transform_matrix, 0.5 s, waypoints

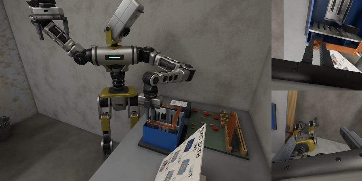R 313 -255 564, 0 0 -100, 0 -100 0, 110. L 433 187 174, 0 0 -100, 48 88 0, 16. Base. Camera 1070 90 601, -92 4 -39, 5 100 -2
right matrix: 1.000 -0.002 0.001 0.313 -0.002 -1.000 0.000 -0.255 0.001 0.000 -1.000 0.564; gripper: 0.110
left matrix: -0.878 0.479 -0.001 0.433 0.479 0.878 -0.004 0.187 -0.001 -0.004 -1.000 0.174; gripper: 0.016
base: 0.000 0.000 0.000

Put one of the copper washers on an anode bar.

left matrix: -0.878 0.480 -0.001 0.434 0.480 0.878 -0.004 0.187 -0.001 -0.004 -1.000 0.165; gripper: 0.000
